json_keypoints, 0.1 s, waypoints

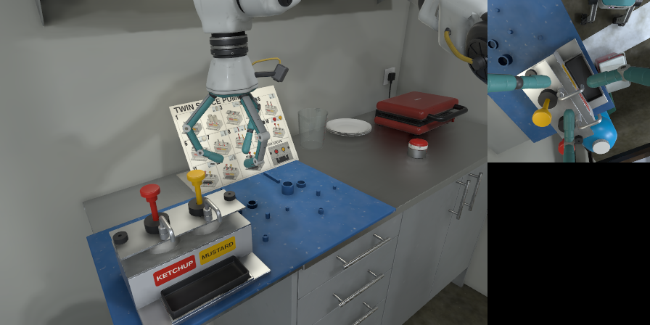R 397 -323 261, -1 0 -100, 46 89 0, 51, tips 0 -32 171, 28 16 170, -27 16 171. Base. Camera 381 203 525, 1 -90 -43, -100 2 -6
{"arm": {"points": [397.9, -322.9, 380.6, 380.8, -354.3, 260.7, 413.6, -291.5, 260.5], "thumb": [0.0, -31.7, 170.5], "index": [27.7, 16.3, 170.5], "middle": [-27.3, 16.2, 170.5]}, "base": [0.0, 0.0, 0.000]}

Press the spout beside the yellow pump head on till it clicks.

{"done": true}
